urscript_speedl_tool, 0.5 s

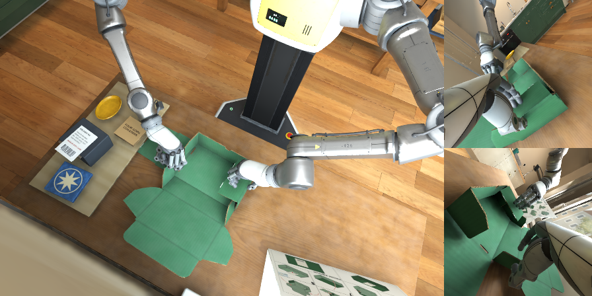R -94 910 396, -7 87 -49, 85 -20 -49, 18, tips 16 26 122, 17 75 124, 7 47 80, -11 43 72. L 148 899 346, -14 99 -9, 86 7 -50, 31, tips 14 -26 134, 24 -72 135, 6 -73 135, -11 -69 131. Base. Camera 989, 8 88 46, 100 -9 0

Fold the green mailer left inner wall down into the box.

speedl(in_tool([0.004, 0.099, 0.043, 0.02, 0.15, 0.01]), a=5) # right
rq_move(218) # right
set_thumb([0.001, 0.008, 0.000]) # right
set_index([0.001, -0.009, -0.001]) # right
set_middle([0.002, 0.000, -0.007]) # right
set_ring([0.000, 0.000, -0.006]) # right
speedl(in_tool([0.000, 0.000, 0.000, 0.00, 0.00, 0.00]), a=5) # left
rq_move(218) # left
set_thumb([0.000, 0.000, 0.000]) # left
set_index([0.000, 0.000, 0.000]) # left
set_middle([0.000, 0.000, 0.000]) # left
set_ring([0.000, 0.000, 0.000]) # left
set_base([0.000, 0.000, 0.000])
